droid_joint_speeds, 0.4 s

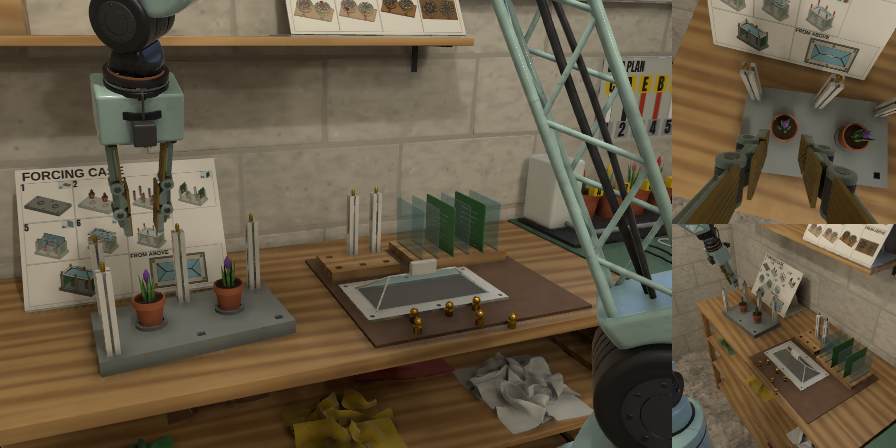R joints -7 20 102 -18 44 53, 806 22 253, 28 -19 -94, -56 -83 -1, 38. Torso joints 18. Camera 74 658 550, 47 -83 -32, -87 -49 1

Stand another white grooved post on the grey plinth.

[0.33, -0.10, 0.13, 0.09, -0.09, -0.32, 0.79, 0.000]
